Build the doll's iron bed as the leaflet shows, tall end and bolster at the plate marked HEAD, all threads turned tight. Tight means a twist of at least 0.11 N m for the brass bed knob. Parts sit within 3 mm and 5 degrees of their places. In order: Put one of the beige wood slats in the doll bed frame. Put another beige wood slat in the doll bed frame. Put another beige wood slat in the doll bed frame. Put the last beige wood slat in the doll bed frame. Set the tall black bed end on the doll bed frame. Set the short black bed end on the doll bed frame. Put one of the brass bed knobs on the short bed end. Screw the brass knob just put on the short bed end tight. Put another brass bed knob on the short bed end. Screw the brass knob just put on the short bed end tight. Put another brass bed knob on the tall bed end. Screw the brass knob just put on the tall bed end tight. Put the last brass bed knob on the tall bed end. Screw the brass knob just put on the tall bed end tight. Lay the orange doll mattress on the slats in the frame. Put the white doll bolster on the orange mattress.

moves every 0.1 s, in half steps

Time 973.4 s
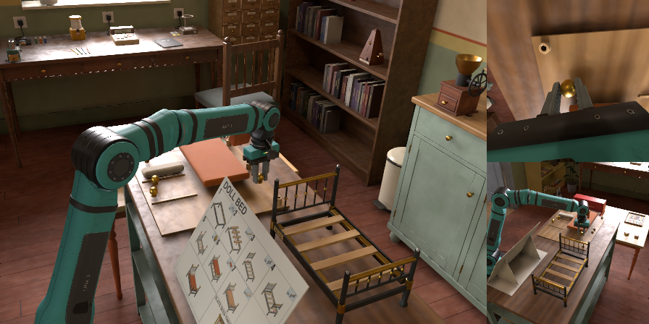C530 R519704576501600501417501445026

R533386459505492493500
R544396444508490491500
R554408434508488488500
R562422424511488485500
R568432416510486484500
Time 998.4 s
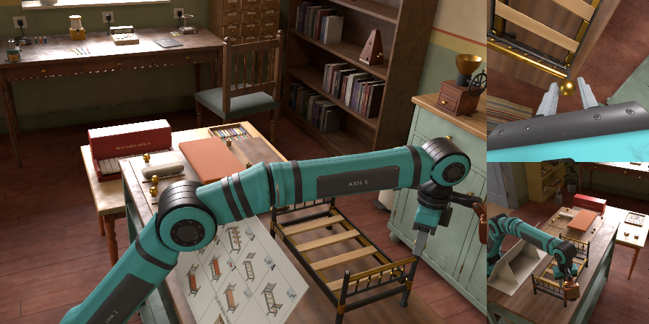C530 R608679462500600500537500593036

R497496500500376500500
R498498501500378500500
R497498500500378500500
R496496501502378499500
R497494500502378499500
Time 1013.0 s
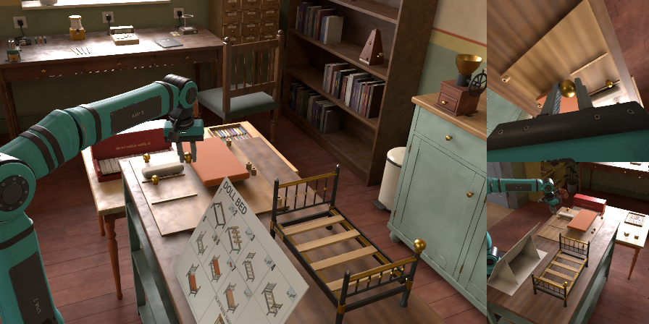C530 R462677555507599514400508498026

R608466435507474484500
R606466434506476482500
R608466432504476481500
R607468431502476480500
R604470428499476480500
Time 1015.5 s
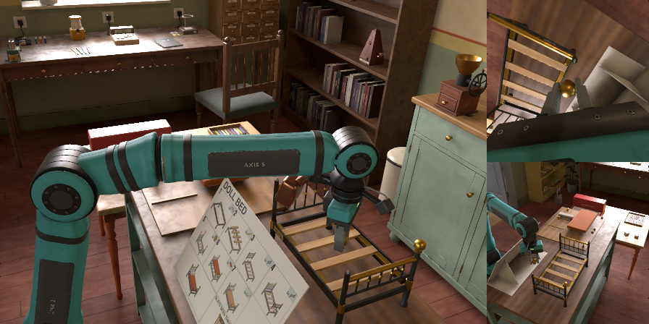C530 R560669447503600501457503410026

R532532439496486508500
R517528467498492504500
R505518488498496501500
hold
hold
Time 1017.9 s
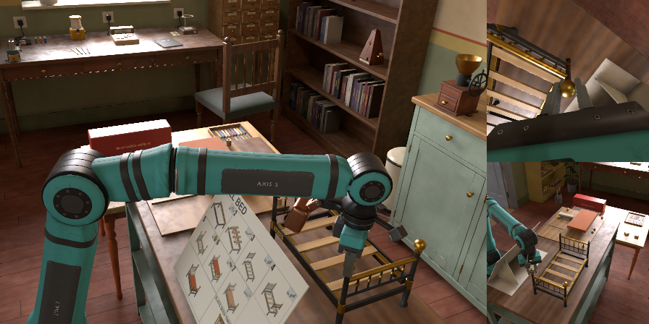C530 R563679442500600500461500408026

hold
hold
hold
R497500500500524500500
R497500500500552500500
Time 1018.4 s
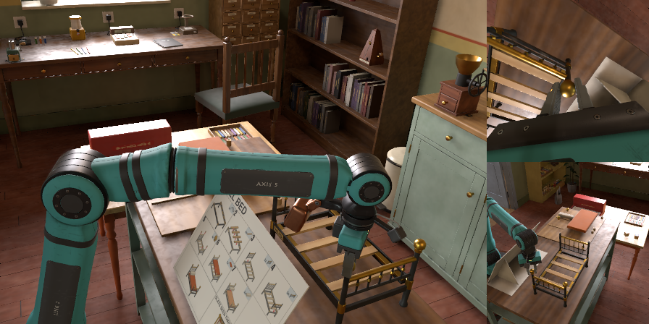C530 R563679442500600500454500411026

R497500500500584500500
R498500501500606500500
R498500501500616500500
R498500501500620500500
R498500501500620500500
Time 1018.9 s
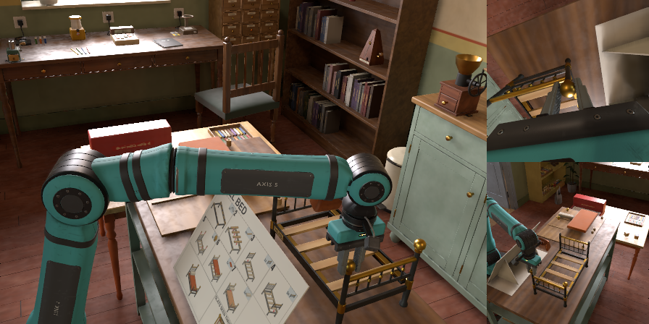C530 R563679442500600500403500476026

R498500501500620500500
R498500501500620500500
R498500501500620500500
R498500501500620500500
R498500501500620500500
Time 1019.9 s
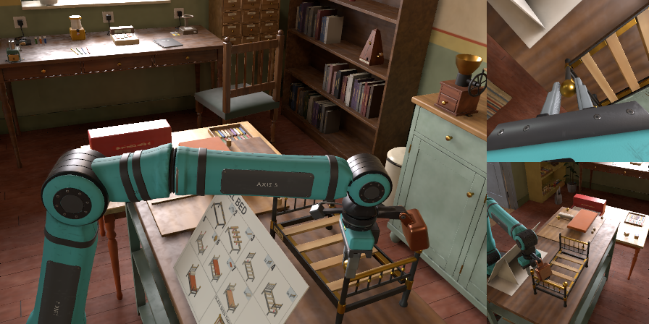C530 R563679442500600500509500600026

R498498501500620500500
R498498501500620500500
R498498501499620498500
R498498501500620500500
R498498501500620500500
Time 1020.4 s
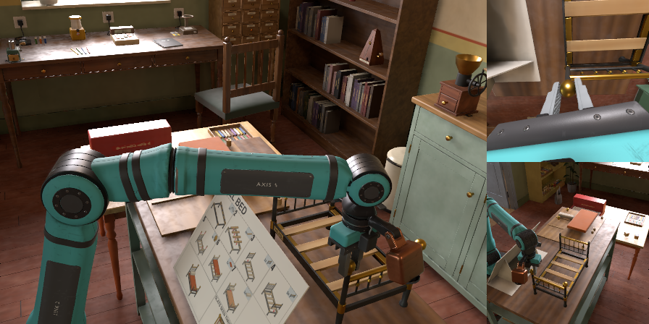C530 R563679442500600500581500558026

R497498500500620500500
R497498500500618500500
R497498500500602500500
R497498500500582500500
R497498500500550500500
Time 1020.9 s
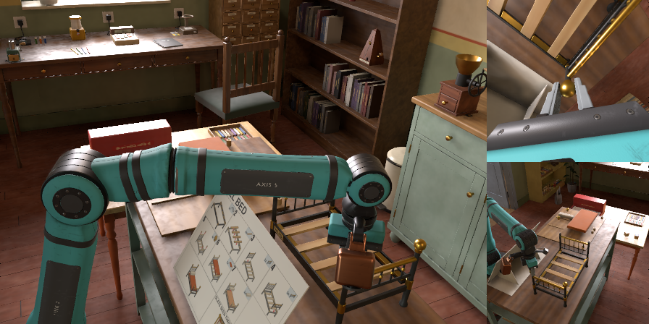C530 R563680442500600500596500472026

hold
hold
hold
R498498501500500500510
hold
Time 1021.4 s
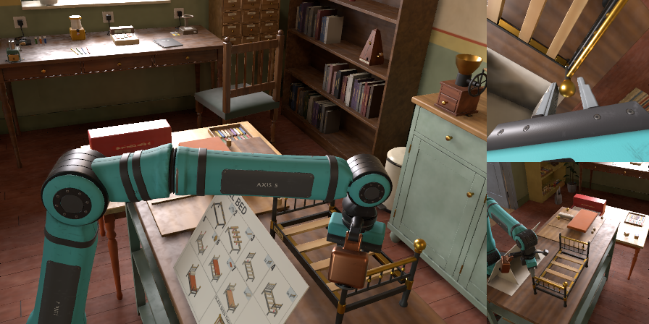C530 R563680442500600500594500467036

hold
R496496501
R496496501500496500500
R496498501500472500500
R497498500500444500500
R497498500499410498500
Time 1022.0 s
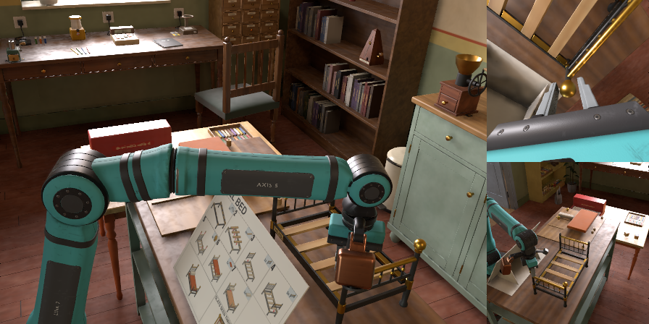C530 R563680442500600500598500482036

R497496500499388498500
R496496501499374498500
R498496501500370500500
R498498501500370500500
R497498500502370499500
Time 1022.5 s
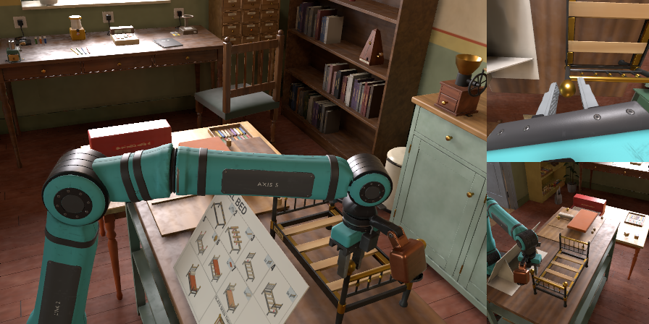C530 R563680442500600500570500571036

R496498501502372499500
R496496501502372499500
R497496500500372500500
R497496500500370500500
R497496500502370499500
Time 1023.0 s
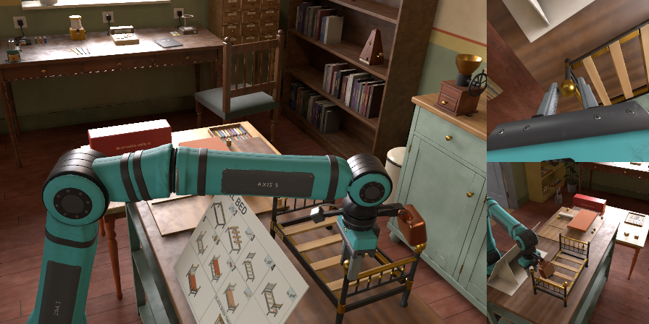C530 R563680442499600500475500597036

R497498500502370499500
R497498500502372499500
R498498501500372500500
R498496501500370500500
R498496501500374500500
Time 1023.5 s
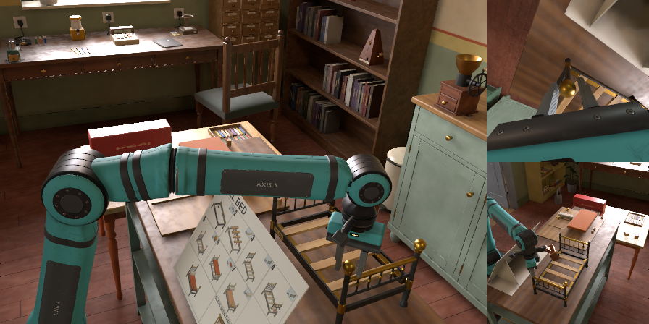C530 R563680442500600500404500528036

R497496500500390500500
R497496500500412500500
R497498500500446500500
R497498500500476500500
hold
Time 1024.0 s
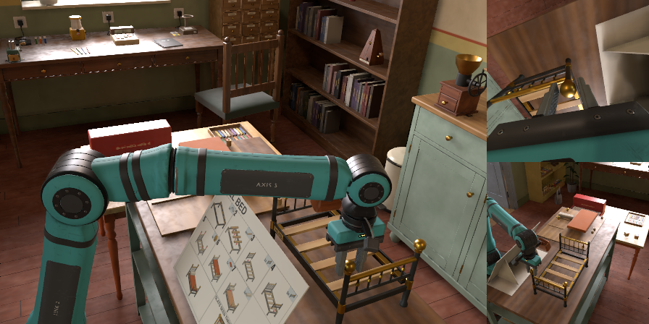C530 R563680442500600500406500467036

hold
R497496503500500500464
hold
hold
hold
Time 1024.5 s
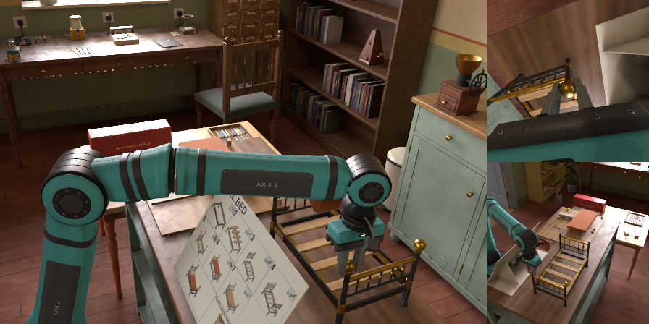C530 R563680442500600500406500467026

R497496500500506500500
R497496500500528500500
R497496500500556500500
R497496500500590500500
R497498500500612500500
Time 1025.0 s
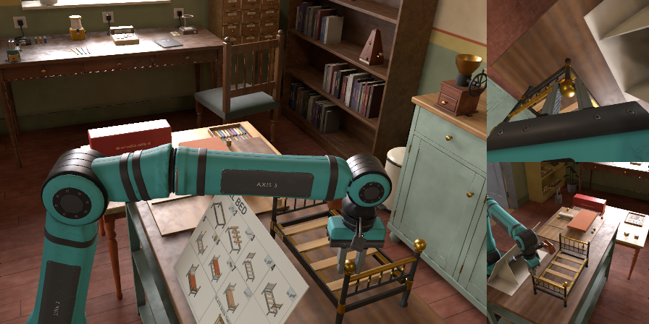C530 R563680442500600500400500507026

R497498500500624500500
R498496501500628500500
R497496503500630500500
R497496503500630500500
R496498501500630500500
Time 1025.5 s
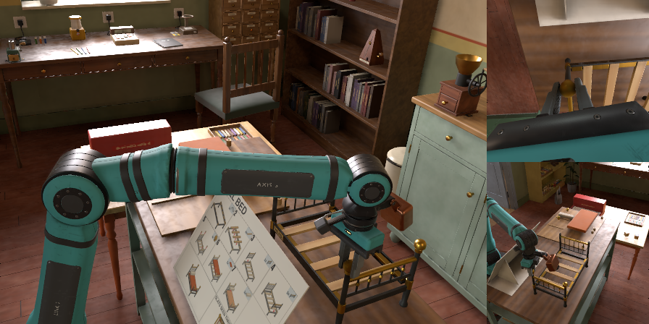C530 R563680442500600500454500589026

R496498501500628500500
R496496501500628500500
R498496501500630500500
R498496501500630500500
R498496501500630500500
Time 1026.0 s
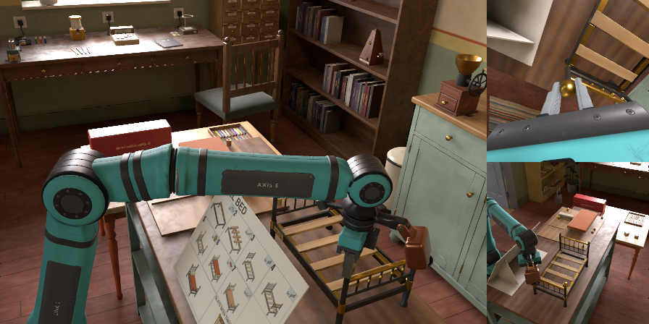C530 R563680442500600500553500585026

R497496503500628500500
R497496503500628500500
R498496501500630500500
R498496501500626500500
R498496501500612500500
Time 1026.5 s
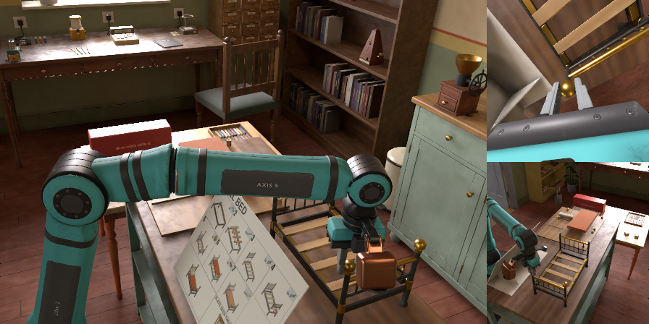C530 R563680442500600500600500499026

R498496501500588500500
R497496500500554500500
R497496500500524500500
hold
hold
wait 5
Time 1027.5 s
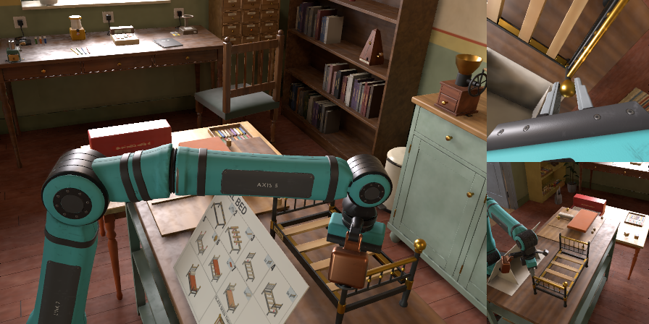C530 R563680442500600500595500467026

R497494500500500500510
hold
hold
hold
R497498503499486498500
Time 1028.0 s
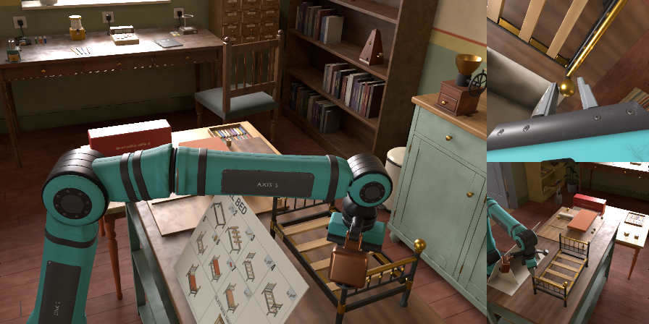C530 R563679442500600500595500467036

R497498503499460498500
R496498501500426500500
R497496500500396500500
R497496500500380500500
R497496500502372499500
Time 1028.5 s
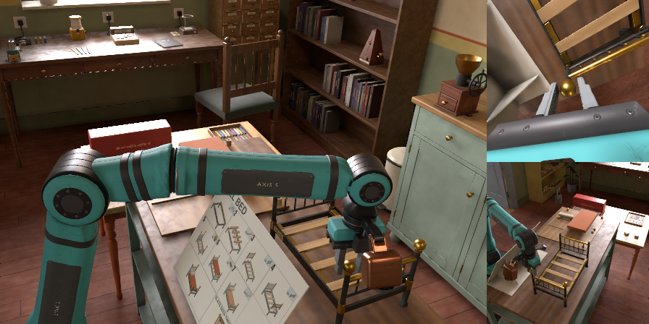C530 R563679442500600500596500527036

R497498500502370499500
R497498500502370499500
R497498500499372498500
R496496501499372498500
R497496503500370500500
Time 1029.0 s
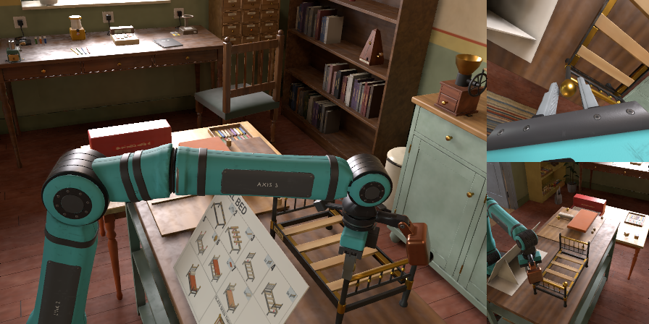C530 R563680442500600500536500593036

R498496501502370499500
R498498501502370499500
R497498500502372499500
R497496500500372500500
R497496500500372500500
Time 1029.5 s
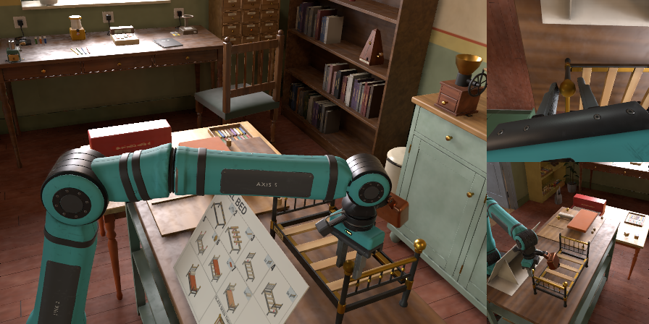C530 R563680442500600500430500572036

R497496500500370500500
R497498500500370500500
R497498500500380500500
R498498501500398500500
R498496501500428500500
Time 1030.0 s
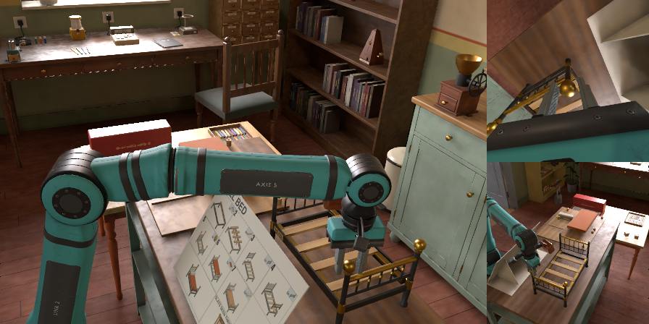C530 R563680442500600500400500490036

hold
R497496500500488500500
hold
hold
R496498501500500500464
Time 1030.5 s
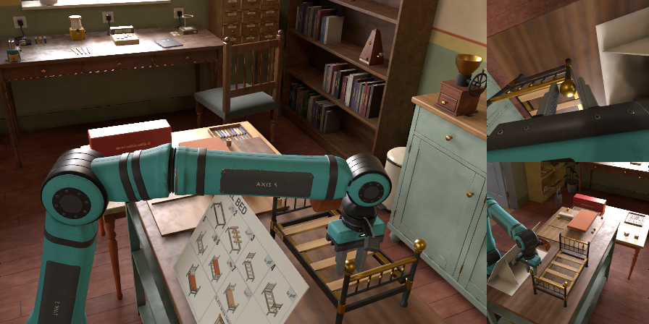C530 R563679442500600500406501467036

hold
hold
hold
R497498500500506500500
R497498500500528500500
R497498500501558502500
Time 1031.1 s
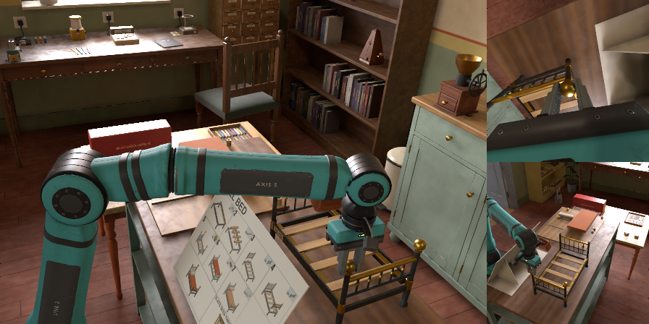C530 R563679442500600500404500472026

R497498500500590500500
R497498503500612500500
R497498503500624500500
R497498503500628500500
R497498500500630500500
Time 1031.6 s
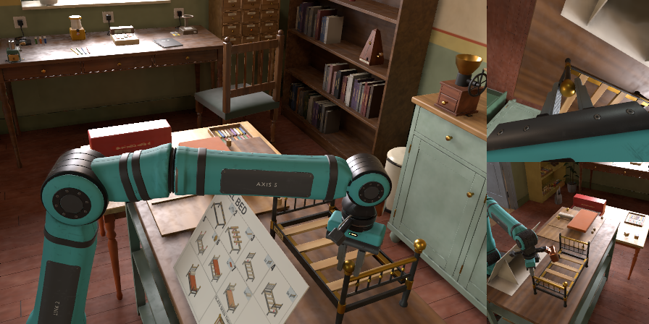C530 R563679442500600500416500555026

R497498500500630500500
R497498500500630500500
R498498501500628500500
R498498501500628500500
R498498501500628500500
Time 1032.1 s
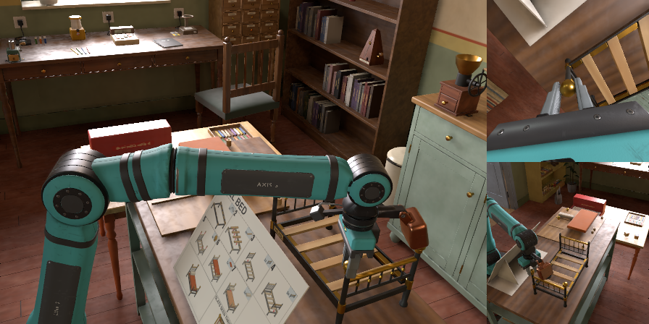C530 R563680442500600500504500600026

R497498503500630500500
R497496503499630498500
R497496503499630498500
R497496500500630500500
R497496500500630500500
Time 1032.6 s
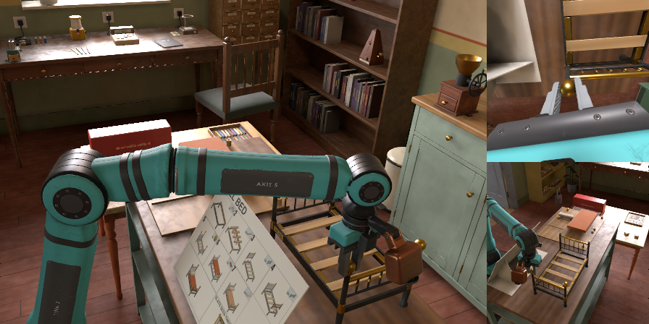C530 R563680442500600500583500556026

R497496500500626500500
R497496500500610500500
R497496500500588500500
R497496500500554500500
hold
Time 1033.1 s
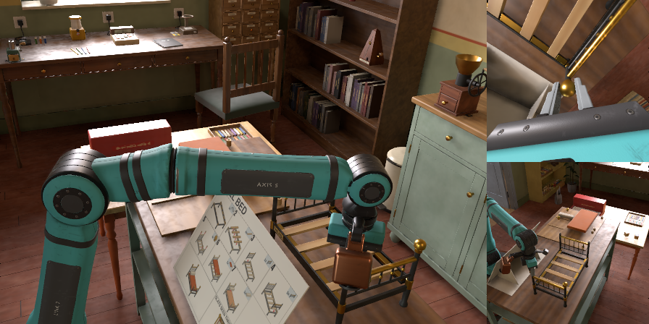C530 R563680442500600500595500470026

hold
hold
hold
R498496501500500500510
hold
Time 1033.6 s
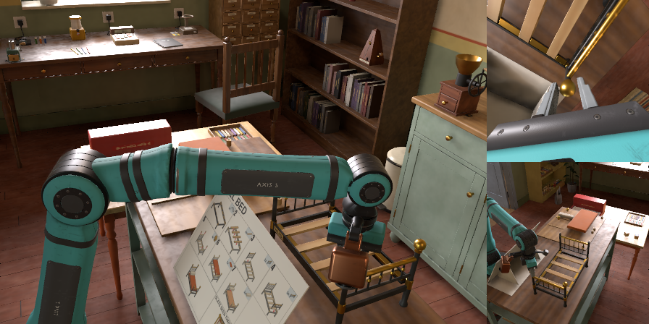C530 R563679442500600500595500467036

hold
hold
R496498501499486498500
R496498501499460498500
R496498501500426500500
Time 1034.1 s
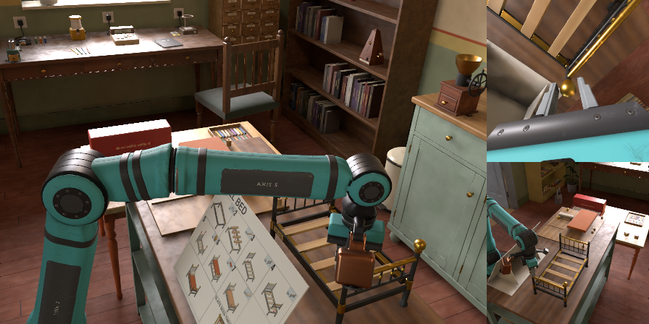C530 R563680442500600500598500482036

R497496500500398500500
R497496500502380499500
R497496500502372499500
R497498500500370500500
R498498501499370498500
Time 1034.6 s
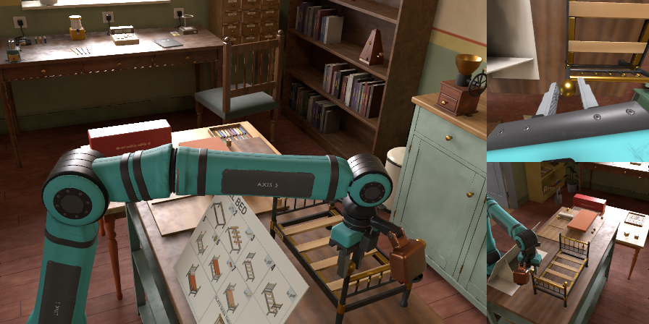C530 R563680442499600500571500571036

R498498501500370497500
R496496501502370499500
R497496500500372500500
R497496500500372500500
R497498500500372500500
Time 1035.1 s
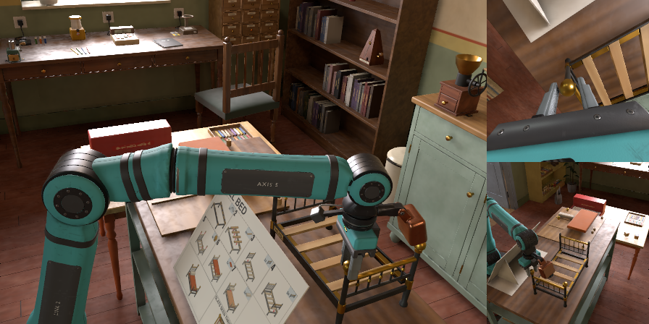C530 R563680442500600500475500597036

R497498500502370499500
R497496500502370499500
R497496500500370500500
R497496500500372500500
R498498501500372500500
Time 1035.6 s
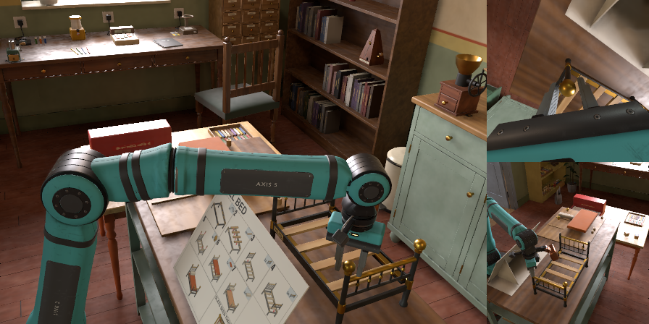C530 R563679442500600500407500538036

R498498501500380500500
R496496501500398500500
R496496501500428500500
R497496500500462500500
hold
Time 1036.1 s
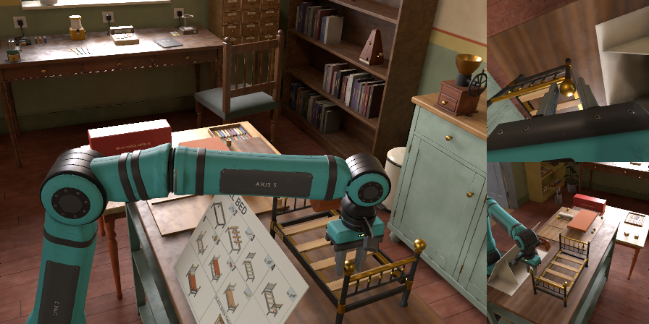C530 R562679442501600500405501467036

hold
hold
R496498501500502500464
hold
hold
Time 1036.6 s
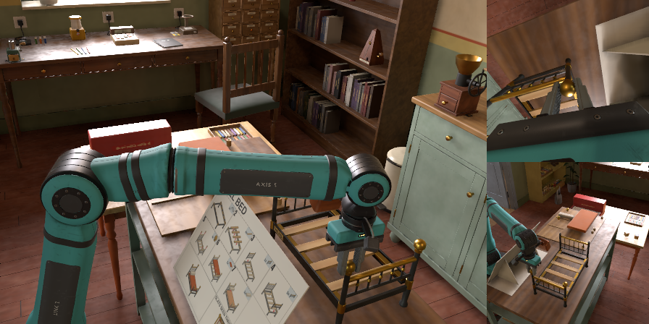C530 R563680442501600500406501467026

hold
R498498501500514500500
R498498501500540500500
R498498501500574500500
R497498500500602500500
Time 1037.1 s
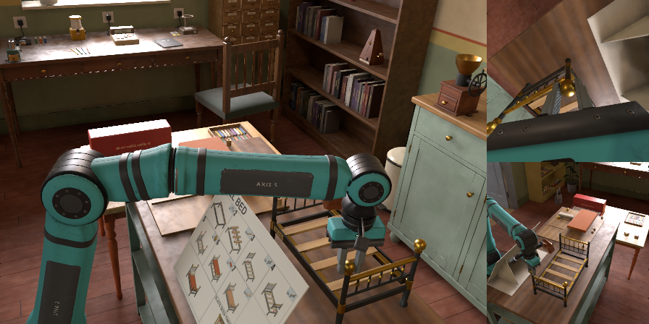C530 R563680442500600500400500498026

R497496500500620500500
R497496500500628500500
R496496501500630500500
R496498501500630500500
R496496501500628500500
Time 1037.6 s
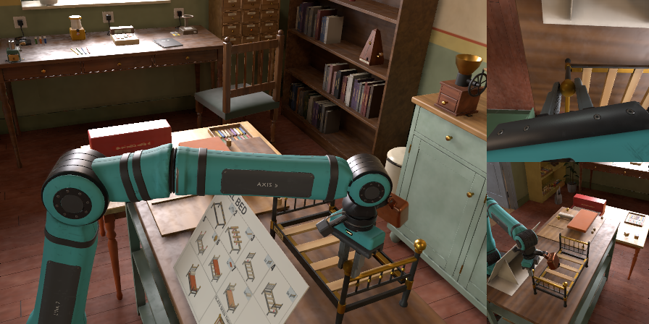C530 R563680442500600500446500584026

R498496501500628500500
R498496501500628500500
R497496503499630498500
R496496501499630498500
R496496501499630498500
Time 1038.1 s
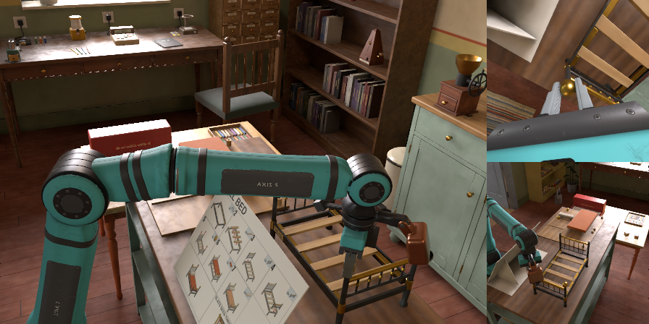C530 R563680442500600500535500594026

R497496500502630499500
R498496501500630500500
R498496501500628500500
R498496501500628500500
R497496500500620500500
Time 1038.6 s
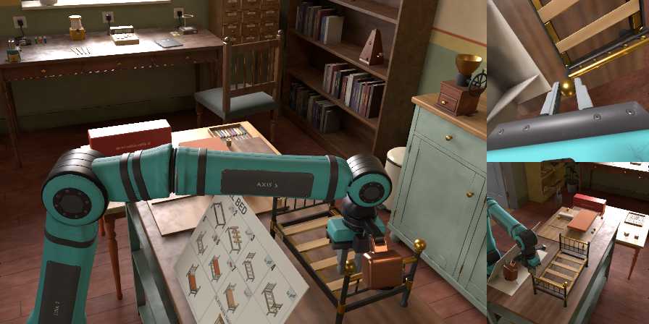C530 R563680442500600500600500508026

R497496500500602500500
R497496500500572500500
R497496500500538500500
hold
hold
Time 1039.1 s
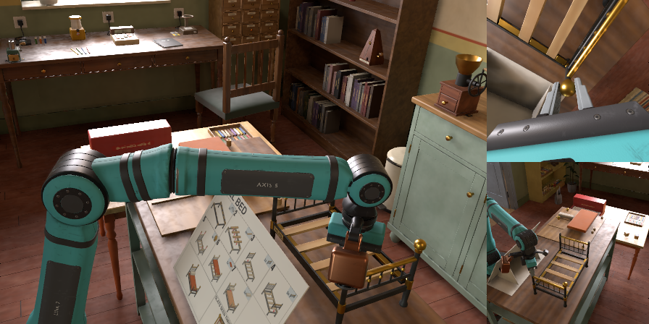C530 R563680442500600500594500467026

hold
R497496503499500498510
hold
hold
hold
R497498500500494500500
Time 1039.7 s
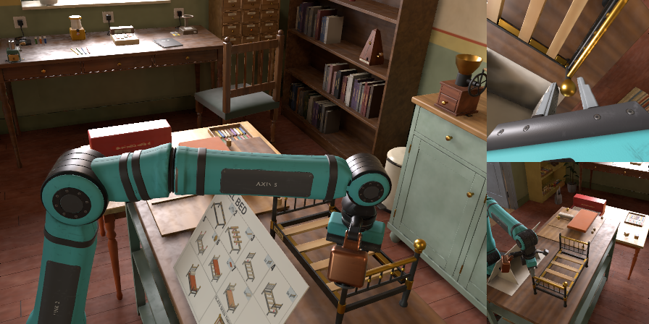C530 R563679442500600500594500467036

R497498500500472500500
R497496500500444500500
R497496500500410500500
R497496500500388500500
R497498500500376500500
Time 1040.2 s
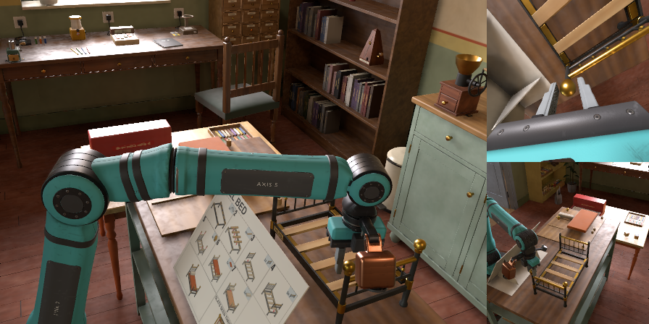C530 R563679442500600500599500517036

R498498501500372500500
R497498503502370499500
R496496501502370499500
R497496500502370499500
R497496500499370498500
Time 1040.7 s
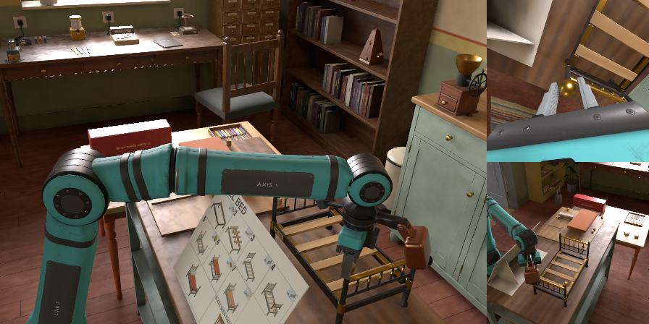C530 R563679442500600500536500593036

R497498500499370498500
R496498501502372499500
R497496500502372499500
R497496500500372500500
R497496500500370500500
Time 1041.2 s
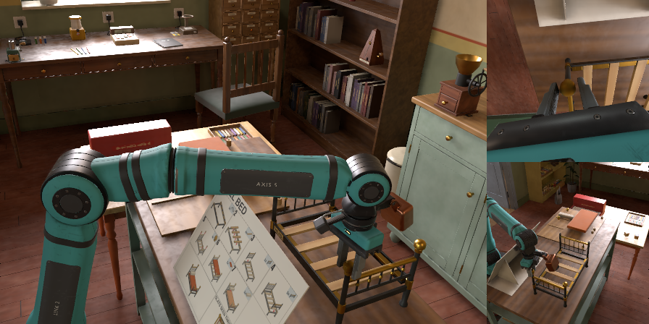C530 R563680442500600500447500585036

R498498501500370500500
R498498501500370500500
R497498500500374500500
R497496500500390500500
R497496500500412500500
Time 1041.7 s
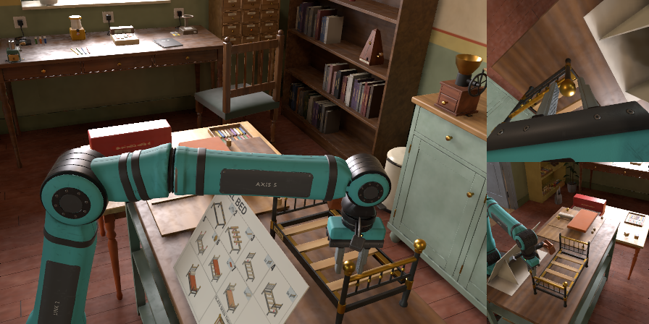C530 R563680442501600500400501490036

R498496501500446500500
hold
hold
hold
R496498501500500500464
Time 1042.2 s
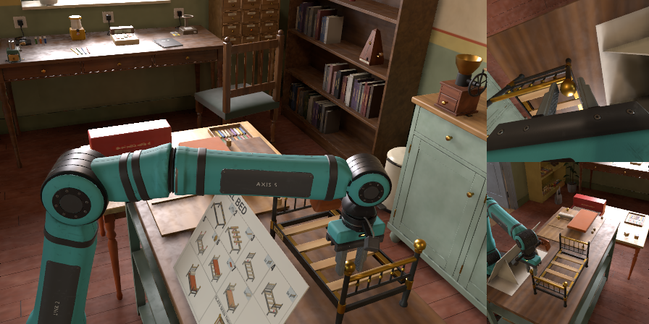C530 R563679442501600500406501467036

hold
hold
hold
R497498500500506500500
R497498500500528500500
